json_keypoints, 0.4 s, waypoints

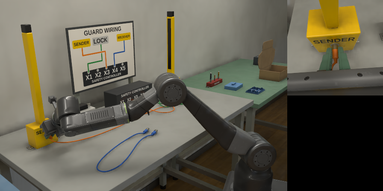R 825 278 55, 70 -23 -68, -31 -95 0, 13. Base. Camera 5 1111 569, 41 -86 -31, -91 -42 -3
{"arm": {"points": [741.0, 305.1, 135.8, 830.0, 293.4, 54.5, 820.0, 262.2, 54.6]}, "base": [0.0, 0.0, 0.000]}

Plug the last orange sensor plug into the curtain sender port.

{"arm": {"points": [738.8, 306.9, 135.4, 826.2, 288.1, 54.8, 819.9, 269.1, 54.8]}, "base": [0.7, -0.1, -0.002]}
